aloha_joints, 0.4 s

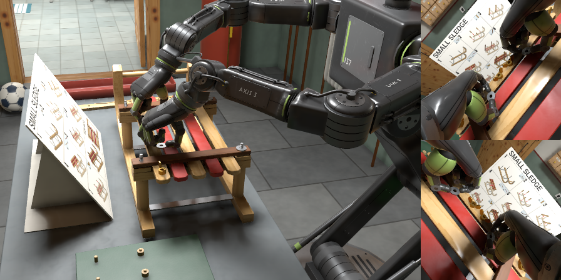R joints 90 24 -93 74 70 -56 36, 637 -69 141, 0 -1 -100, 93 36 -1, 8, tips 18 30 107, 18 63 108, 7 44 68, -10 40 61, -21 39 55. L joints 83 26 -81 76 63 -62 34, 635 80 140, 0 -1 -100, -94 34 0, 8, tips 17 -30 106, 18 -63 108, 7 -44 68, -10 -40 60, -21 -40 55. Torso joints 397. Base. Camera 796 1018 703, -25 -83 -49, -96 26 4
[1.440, 0.449, -1.414, 1.320, 1.094, -1.074, 0.588, 0.09, 0.017, -0.030, 0.106, 0.018, -0.063, 0.108, 0.007, -0.044, 0.068, -0.010, -0.040, 0.060, -0.021, -0.040, 0.055, 1.566, 0.414, -1.619, 1.284, 1.215, -0.978, 0.621, 0.09, 0.018, 0.030, 0.107, 0.018, 0.063, 0.108, 0.007, 0.044, 0.068, -0.010, 0.040, 0.061, -0.021, 0.039, 0.055, 0.397, 0.000, 0.000, 0.000]

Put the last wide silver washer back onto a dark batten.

[1.509, 0.452, -1.421, 1.321, 1.152, -1.109, 0.577, 0.00, 0.017, -0.035, 0.104, 0.019, -0.056, 0.105, 0.007, -0.044, 0.064, -0.010, -0.041, 0.057, -0.021, -0.041, 0.052, 1.613, 0.417, -1.589, 1.285, 1.256, -1.031, 0.595, 0.00, 0.018, 0.034, 0.104, 0.019, 0.056, 0.105, 0.007, 0.044, 0.064, -0.010, 0.041, 0.058, -0.021, 0.040, 0.052, 0.397, 0.000, 0.000, 0.000]
